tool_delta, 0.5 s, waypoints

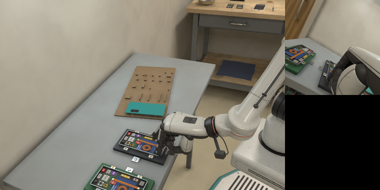R 25 672 625, -46 88 9, -80 -45 40, 0, tips 30 63 114, 24 70 178, 9 62 105, -14 57 94, -32 55 85. Base. Camera 706, -3 57 82, 100 5 0

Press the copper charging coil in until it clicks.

R496519498513499500500t501500500i500498500m500500500r500500500l500500500 B500500500
